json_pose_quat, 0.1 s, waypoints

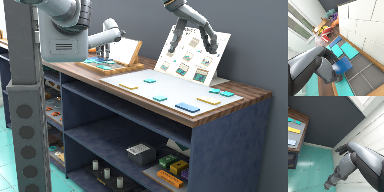R 431 -387 333, 0 -1 -100, 100 0 0, 96, tips 17 -13 122, 29 106 123, 6 107 125, -18 107 121. L 230 631 78, 0 -2 -100, 46 -89 1, 44, tips 16 -16 124, 26 -76 125, 6 -77 124, -14 -43 56. Base. Camera 113 -1360 528, 17 93 -33, 98 -17 3
{"right": {"position": [0.431, -0.387, 0.333], "rotation": [0.003, 0.707, 0.707, -0.003], "gripper": 0.096, "thumb": [0.017, -0.013, 0.122], "index": [0.029, 0.106, 0.123], "middle": [0.006, 0.107, 0.125], "ring": [-0.018, 0.107, 0.121]}, "left": {"position": [0.230, 0.631, 0.078], "rotation": [0.008, 0.972, 0.237, -0.001], "gripper": 0.044, "thumb": [0.016, -0.016, 0.124], "index": [0.026, -0.076, 0.125], "middle": [0.006, -0.077, 0.124], "ring": [-0.014, -0.043, 0.056]}, "base": [0.000, 0.000, 0.000]}

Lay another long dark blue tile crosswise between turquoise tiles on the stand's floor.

{"right": {"position": [0.430, -0.388, 0.332], "rotation": [0.000, 0.707, 0.707, 0.000]}, "left": {"position": [0.212, 0.667, 0.060], "rotation": [0.006, 0.966, 0.260, 0.001], "gripper": 0.029, "thumb": [0.017, -0.028, 0.123], "index": [0.026, -0.071, 0.124], "middle": [0.006, -0.071, 0.123], "ring": [-0.013, -0.042, 0.056]}}
